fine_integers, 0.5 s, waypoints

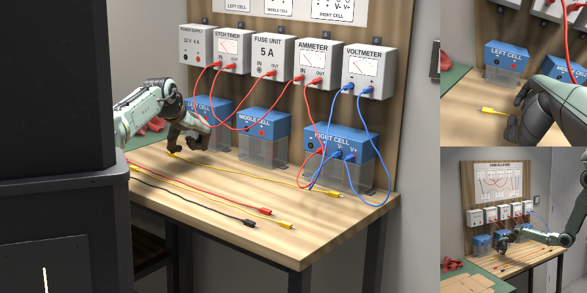R 578 -374 34, 32 9 -94, 30 -95 1, 12, tips 22 34 129, 23 78 131, 8 52 90, -13 48 80. Base. Camera -955 -41 592, 91 -26 -33, -27 -96 0
57787,-37436,3438,-30162,-4727,-5274,1196,2216,3435,12860,2316,7846,13066,819,5237,8955,-1335,4845,7979,0,0,0

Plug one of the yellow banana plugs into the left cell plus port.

59993,-36431,2999,-29898,-4655,-5858,1207,2218,3532,12857,2310,7742,13067,818,5244,8973,-1336,4851,7938,15,-1,5
